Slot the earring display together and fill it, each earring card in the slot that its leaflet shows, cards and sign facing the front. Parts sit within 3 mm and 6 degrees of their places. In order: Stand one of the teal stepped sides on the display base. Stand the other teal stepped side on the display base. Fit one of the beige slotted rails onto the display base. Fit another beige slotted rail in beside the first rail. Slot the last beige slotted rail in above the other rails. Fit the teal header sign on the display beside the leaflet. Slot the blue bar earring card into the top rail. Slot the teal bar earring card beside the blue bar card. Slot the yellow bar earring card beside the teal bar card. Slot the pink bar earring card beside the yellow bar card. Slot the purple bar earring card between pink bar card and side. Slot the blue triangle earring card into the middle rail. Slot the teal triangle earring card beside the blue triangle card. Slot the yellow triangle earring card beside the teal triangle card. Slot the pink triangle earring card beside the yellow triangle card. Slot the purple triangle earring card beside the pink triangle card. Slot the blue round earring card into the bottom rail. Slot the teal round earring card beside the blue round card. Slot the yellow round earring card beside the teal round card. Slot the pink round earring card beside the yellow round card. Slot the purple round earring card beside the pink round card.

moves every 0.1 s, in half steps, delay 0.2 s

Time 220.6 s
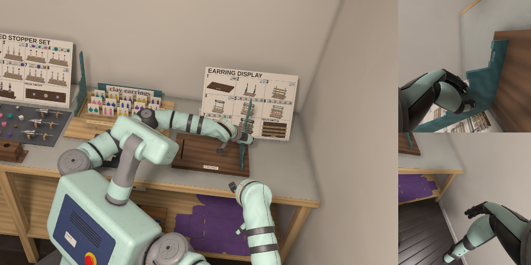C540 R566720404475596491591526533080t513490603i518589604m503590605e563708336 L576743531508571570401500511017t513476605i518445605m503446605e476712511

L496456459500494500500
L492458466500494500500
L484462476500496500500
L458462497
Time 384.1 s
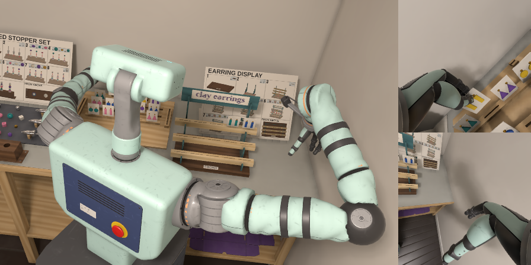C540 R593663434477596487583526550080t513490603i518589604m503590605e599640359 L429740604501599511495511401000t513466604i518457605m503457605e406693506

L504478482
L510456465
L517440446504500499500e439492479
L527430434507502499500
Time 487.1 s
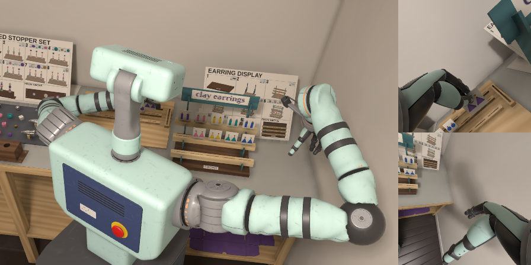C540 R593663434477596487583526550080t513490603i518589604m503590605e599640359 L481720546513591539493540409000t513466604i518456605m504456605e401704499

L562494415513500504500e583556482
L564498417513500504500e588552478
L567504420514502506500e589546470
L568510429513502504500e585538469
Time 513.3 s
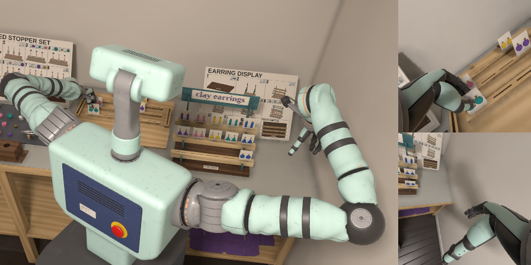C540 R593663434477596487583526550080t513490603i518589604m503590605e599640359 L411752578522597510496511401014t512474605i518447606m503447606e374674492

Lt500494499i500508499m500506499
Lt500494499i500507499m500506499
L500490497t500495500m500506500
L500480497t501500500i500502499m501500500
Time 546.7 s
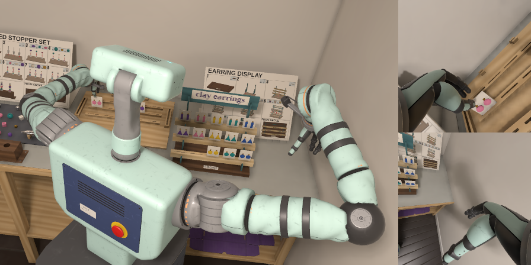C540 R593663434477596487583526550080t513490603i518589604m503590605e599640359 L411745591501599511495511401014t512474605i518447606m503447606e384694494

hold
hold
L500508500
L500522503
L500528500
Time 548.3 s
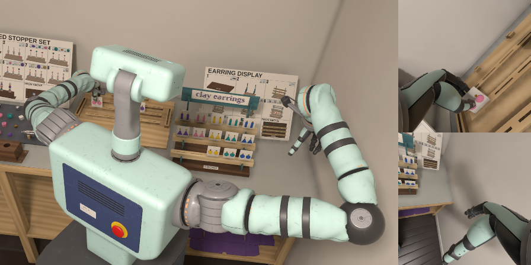C540 R593663434477596487583526550080t513490603i518589604m503590605e599640359 L412752591501599511495511401009t513472605i518450606m503450606e387698494

L499490499t500495500m500506500
L499480499t500499500i499501499m501500500
L500470497t501495498i499503498m501500499
L500460497t501491496i499506497m500501498
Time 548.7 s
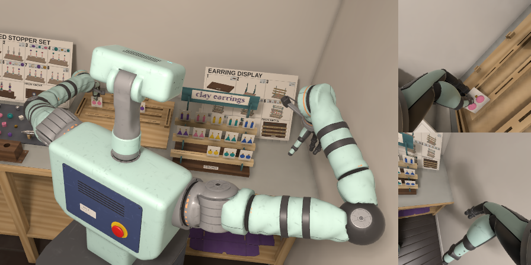C540 R593663434477596487583526550080t513490603i518589604m503590605e599640359 L412751591501599511495511401000t513468605i518456606m503456606e386697494

L501456499t501490496i499507497m500503498
L499458499
L499470499
Lm500503499
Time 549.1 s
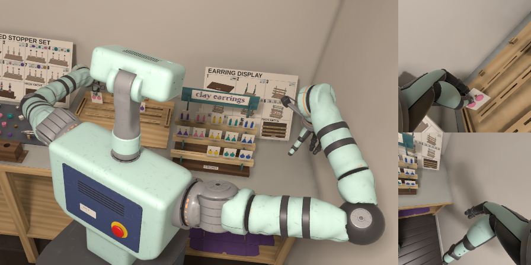C540 R593663434477596487583526550080t513490603i518589604m503590605e599640359 L412743592501599511495511401000t513466604i517457605m503455605e384693494

hold
L500496497
hold
hold
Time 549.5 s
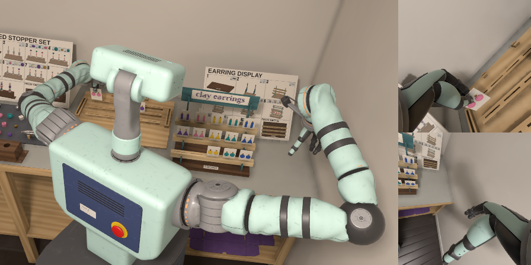C540 R593663434477596487583526550080t513490603i518589604m503590605e599640359 L412740592501599511495511401000t513466604i517457605m503455605e383693495

hold
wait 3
L506480477
L513464456e463474480
L526452435503500500500
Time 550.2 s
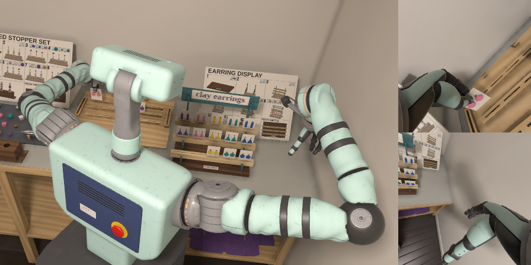C540 R593663434477596486583527550080t513490603i518589604m503590605e599640359 L413738589501599511495511401000t513466604i517457605m503455605e382692493

L538446419506500497500
L550450417507502496500
L560458418507502496500
L567466420507500496500
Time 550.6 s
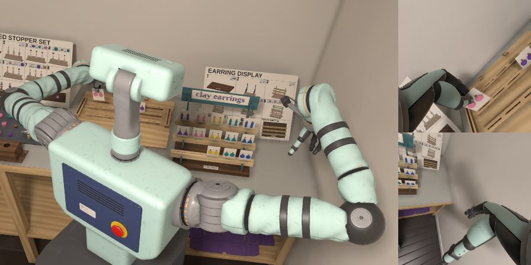C540 R593663434477596487583526550080t513490603i518589604m503590605e599640359 L420729574502599516495516401000t513466604i517457605m503455605e371685486

L571470421508500494500
L575476422508500494500
L579480424507500496500
L582484427507500496500
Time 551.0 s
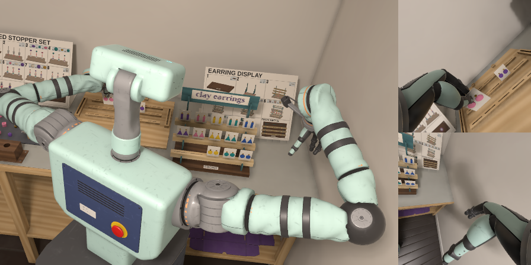C540 R593663434477596486583527550080t513490603i518589604m503590605e599640359 L436723558505597523496523403000t513466604i517457605m503455605e369686484

L585488429508502494500
L585490432508502494500
L586494434507500496500
L588498435508500497500e581568521
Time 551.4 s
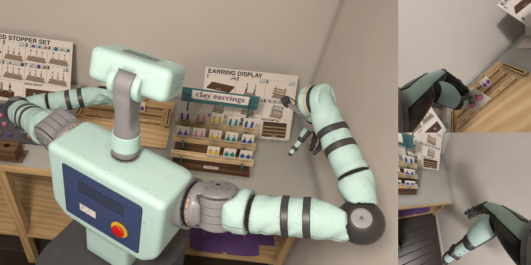C540 R593663434477596486583526550080t513490603i518589604m503590605e599640359 L454720543508595529497530405000t513466604i517457605m503455605e378697488

L588500438510500496500e589568516
L589504439508500494500e596570506
L589506439507502496500e602566495
L588508444508502497500e602556489
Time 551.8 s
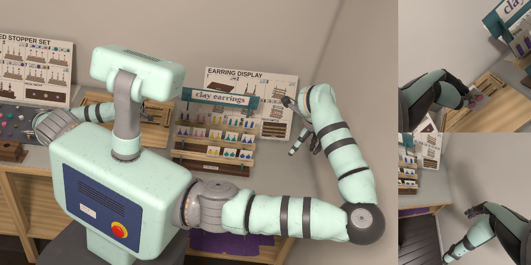C540 R593663434477596486583526550080t513490603i518589604m503590605e599640359 L474721529511593536498536407000t513466604i517457605m503456605e398713491

L589512445510500496500e599546483
L591516446510500496500e595534482
L591520449508500497500e589524482
L591526455507500496500e585516483
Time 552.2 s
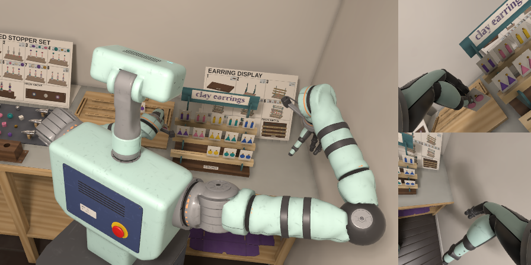C540 R593663434477596487583526550080t513490603i518589604m503590605e599640359 L495724518513590542499543410000t513466604i517457605m503456605e420723487

L589528459508502494500e579508483
L586534465507502496500e574500486
L581540473504502496500e566494487
L559540486e548492494
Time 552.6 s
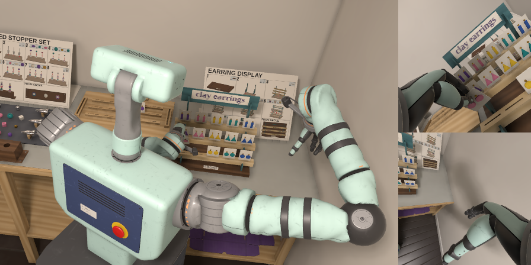C540 R593663434477596487583526550080t513490603i518589604m503590605e599640359 L516731509515586548500549413000t513466604i517457605m503456605e439726483

L537532497e527490501
L514518503
hold
L496498501500500500500
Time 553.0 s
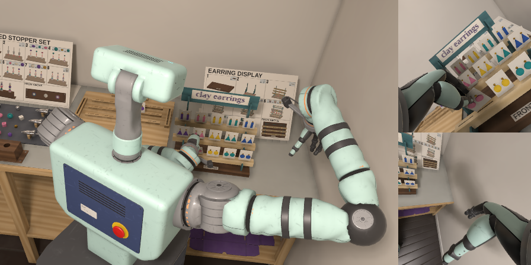C540 R593663434477596487583526550080t513490603i518589604m503590605e599640359 L526738507516586549500550413000t513466604i517457605m503456605e446724482

hold
hold
hold
hold
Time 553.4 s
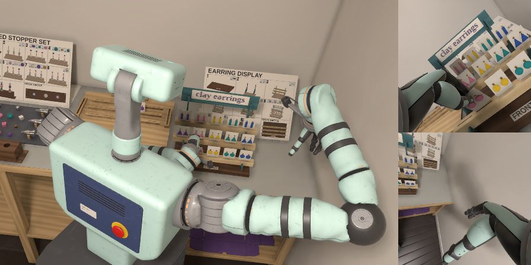C540 R593663434477596487583526550080t513490603i518589604m503590605e599640359 L526738508516586549500550413000t513466604i517457605m503455605e446724482

hold
L494498500
hold
L497498500t500491497i500506498m500503498
hold
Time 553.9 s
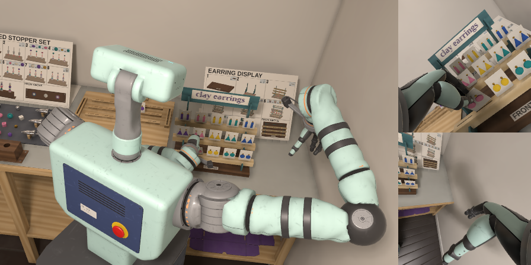C540 R593663434477596487583526550080t513490603i518589604m503590605e599640359 L526738508516586549500550413000t513466604i517457605m503455605e446724482

hold
L497502500504500499500
L496508501508502500500
L496506504
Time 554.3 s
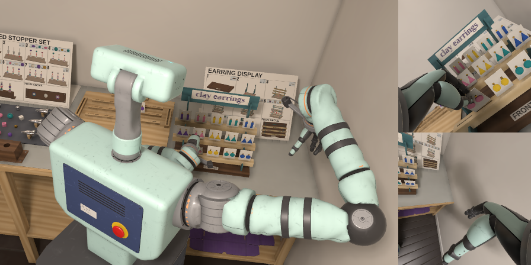C540 R593663434477596487583526550080t513490603i518589604m503590605e599640359 L526739508516585550500551414000t512466604i518457605m503456604e446724482

L497504503
L497502503
L497500506497500500500
L499496513484500501500
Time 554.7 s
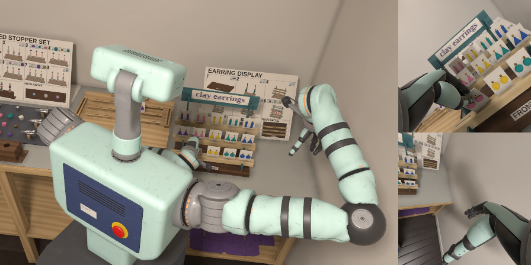C540 R593663434477596487583526550080t513490603i518589604m503590605e599640359 L525740509516584552499552415000t512466604i518457605m503456604e445724483

L499492518470500501500
L497490520465500501500e501490513
L496492521463500503500e504488513
L496494521463500503500e506490508
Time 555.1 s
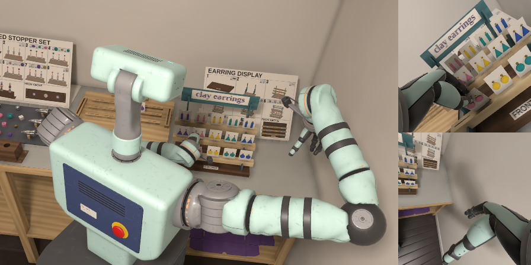C540 R593663434477596487583526550080t513490603i518589604m503590605e599640359 L525740512515594532498533405000t512466604i518457605m503456604e445723485

L496496518467500504500e508492506
L500500511480498511500
L506502506491498517500
L511502503496490518500
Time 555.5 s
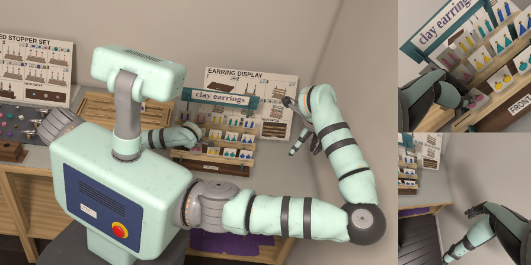C540 R593663434477596487583526550080t513490603i518589604m503590605e599640359 L525740515510599513498513401000t512466604i518457605m503455604e448721486

L510504501497482517500
L506504500499482510500
L503504500499488504500
L497502500500494500500
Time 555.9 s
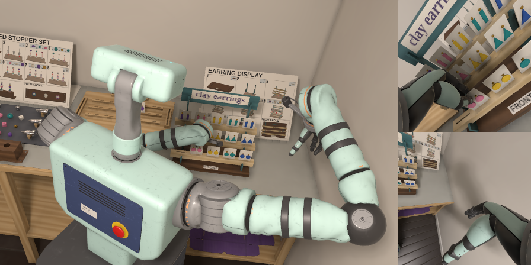C540 R593663434477596487583527550080t513490603i518589604m503590605e599640359 L528742516497599510508510401000t512466604i518457605m503455605e457720481

hold
L497498500
hold
Lt501493497i500504498m500502499
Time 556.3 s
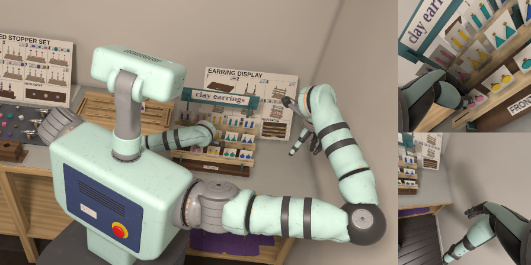C540 R593663434477596487583526550080t513490603i518589604m503590605e599640359 L527742516497599510510510401000t512466604i518457605m503455605e458720481

Lt500498500i500501500m500501500
Lt500501500i500499500m500499500
Lt500501500i500499500m500499500
Lt500502500i500498500m500498500
Lt500502500i500497500m500497500
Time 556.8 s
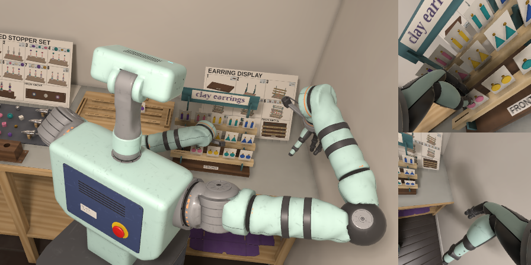C540 R593663434477596487583526550080t513490603i518589604m503590605e599640359 L528742516497599510510510401000t511468604i518456605m503454605e459720481

Lt500506500i500493500m500494500
Lt501505500i500493500
hold
Lm501499500
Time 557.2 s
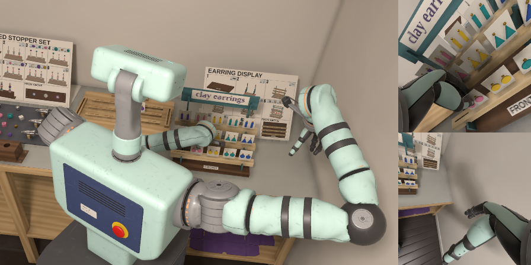C540 R593663434477596487583526550080t513490603i518589604m503590605e599640359 L528742516497599510510510401011t512473604i518449605m503448605e458720481

hold
hold
L497484497499508499500
L496468496499516499500
L492460494499518499500e484494518
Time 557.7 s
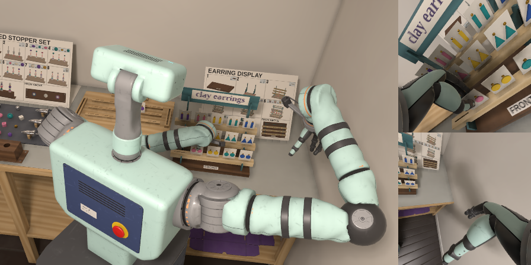C540 R593663434477596487583527550080t513490603i518589604m503590605e599640359 L528741516498600510507510401013t512474604i518448605m504448605e458720481

L483458494497518497500
L455458494499512496500
L426462497500504494500
L408466510500500492500e434528496
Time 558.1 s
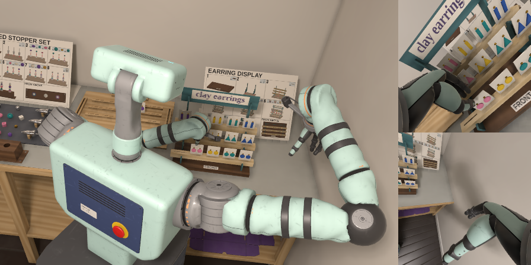C540 R593663434477596487582527550080t513490603i518589604m503590605e599640359 L521732514502600509495509401013t512474604i518448605m504448605e453721483

L402470521500500489500e421520505
L402478532500500489500e412510514
L404484542499498490500e404498520
L407488551497498489500e398486522
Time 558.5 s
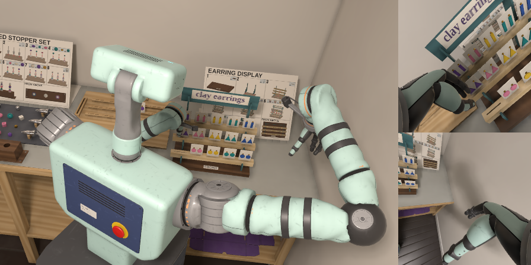C540 R593663434477596487583527550080t513490603i518589604m503590605e599640359 L503727519510599509495510401013t512474604i518448605m504448605e435726484

L411492555499500487500e392478520
L415498562500500489500e395474514
L419502566500498489500e404472505
L426506571500498489500
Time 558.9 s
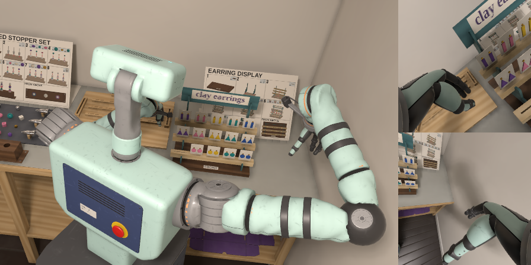C540 R593663434477596487583527550080t513490603i518589604m503590605e599640359 L484725531519598508496509400013t512474604i518448605m504448605e412722487

L433510578501500487500
L440516582501500487500
L446520585501500487500
L453526586501500487500
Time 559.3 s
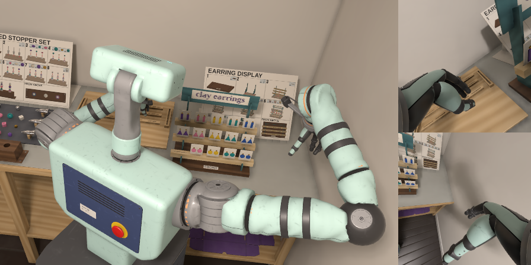C540 R593663434477596487583526550080t513490603i518589604m503590605e599640359 L468729550529596508497509400013t512474604i518448605m504448605e396716486

L460530588501500487500
L467532589501498487500
L474536590501498487500
L481538586500500489500
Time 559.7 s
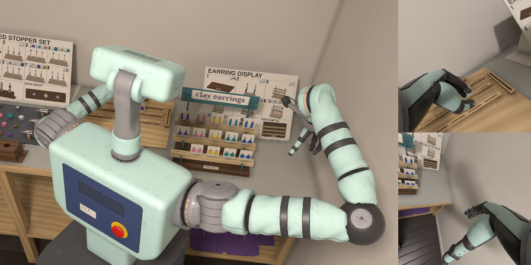C540 R593663434477596487583526550080t513490603i518589604m503590605e599640359 L461735568537593508498509400013t512474604i518448605m504448605e394714488

L487538581500500492500
L493532566501498496500
L498522547
L501510521
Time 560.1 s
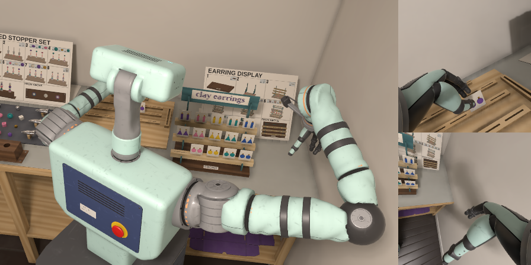C540 R593663434477596487583526550080t513490603i518589604m503590605e599640359 L457743586543590507498509400013t512474604i518448605m504448605e402711494

L503502503
hold
hold
hold
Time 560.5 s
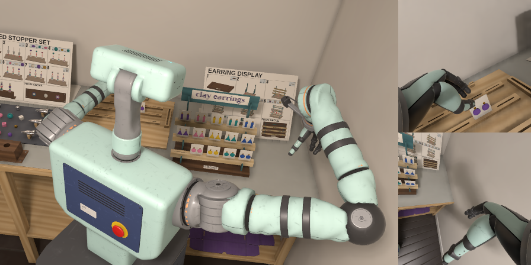C540 R593663434477596487583526550080t513490603i518589604m503590605e599640359 L457744589542590508499510400013t512474604i518448605m504448605e405710496

hold
L501498499
L503498497
hold
hold
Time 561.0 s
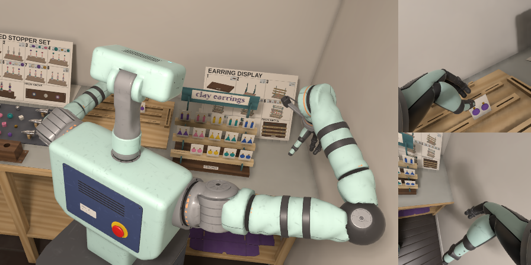C540 R593663434477596487583526550080t513490603i518589604m503590605e599640359 L458744589542590508499510400013t512474604i518448605m504448605e405710496

hold
L499510501
L497524503
L499528499
L500526494
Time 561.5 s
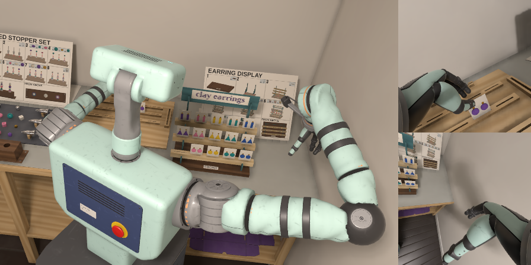C540 R593663434477596487583526550080t513490603i518589604m503590605e599640359 L458747590542590508499509400013t512474604i518448605m504448605e406711496

L499514496
hold
hold
hold
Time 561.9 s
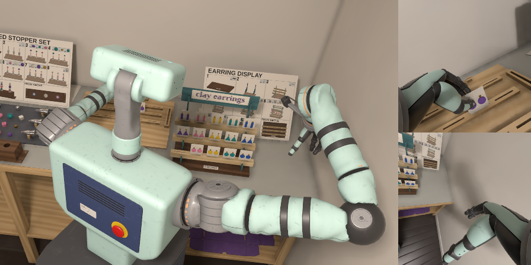C540 R593663434477596487583526550080t513490603i518589604m503590605e599640359 L458751589542590508499509400013t512474604i518448605m504448605e407712495

hold
L499496499
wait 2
Lt500495500i500505500m500504500
hold
L499496499t500495500i500505500m500504500
Lt500496500i500505500m500504500
Lt500496500i500505500m500504500
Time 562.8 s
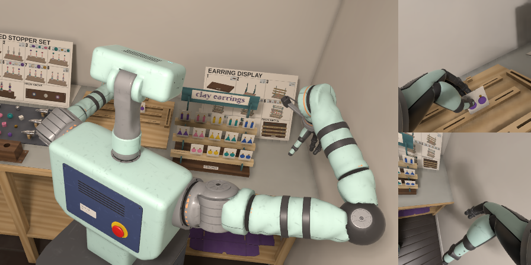C540 R593663434477596487583526550080t513490603i518589604m503590605e599640359 L458751589542590508499509400005t512469604i518452605m504451605e407712495

Lt500496500i500505500m500505500
L499490499t501500500i500502499m500503500
L499480499t501496498i499504498m500500499
L500470497t501491496i499506497m500500498
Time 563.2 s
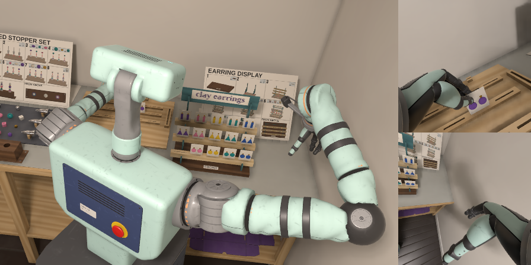C540 R593663434477596487583526550080t513490603i518589604m503590605e599640359 L458751589542590508499509400000t512467605i518455606m504455605e407712495

L500460497t501488495i499507497m500501498
L499456499t501490497
L499460499m500503499
L500470497
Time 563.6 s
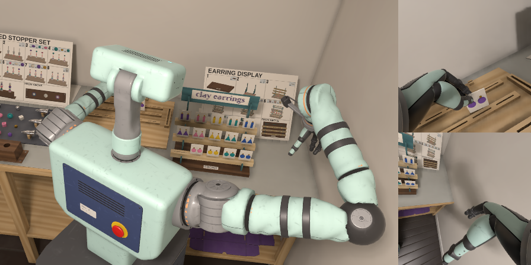C540 R593663434477596487583526550080t513490603i518589604m503590605e599640359 L458744589542590508499510400000t512466604i518457605m504455604e405710496

hold
hold
hold
L500480477501500499500
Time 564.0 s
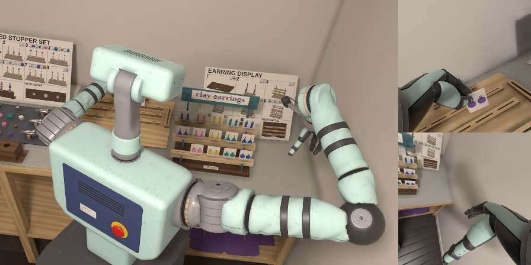C540 R593663434477596487583526550080t513490603i518589604m503590605e599640359 L458740589542590508499510400000t512466604i517457605m504455604e404709497

L504460453503500500500
L511448429507498501500
L519444411511498503500
L527446402513498501500
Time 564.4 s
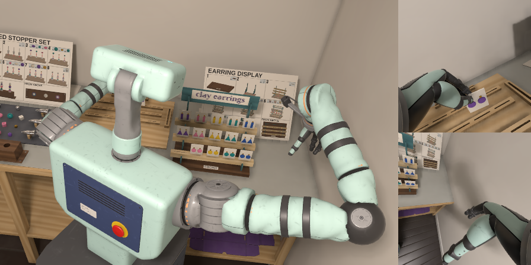C540 R593663434477596486583527550080t513490603i518589604m503590605e599640359 L459733580542590511500513401000t512466604i517457605m504455604e398711492

L536452402513498501500
L541462403513498504500
L545470401513498504500
L553478400514496503500
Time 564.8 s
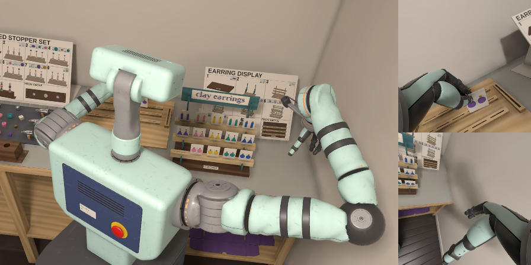C540 R593663434477596487583526550080t513490603i518589604m503590605e599640359 L465724562540589521501522402000t512466604i517457605m504455604e394717485

L555484400514496503500
L558490403513498504500
L561498405513498504500e557542469
L564506408514496503500e561540465
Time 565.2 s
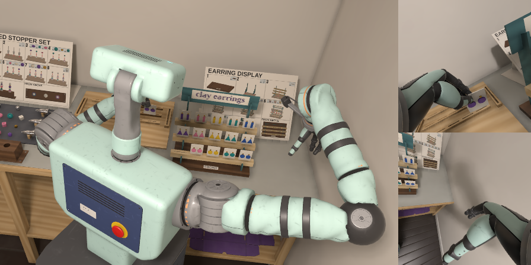C540 R593663434477596486583526550080t513490603i518589604m503590605e599640359 L477720541536588532503533406000t512466604i517457605m504455604e402726478

L565512410513496501500e562536463
L568522412511498503500e561532465
L569530420513498504500e558526465
L569542431514498503500e551518469
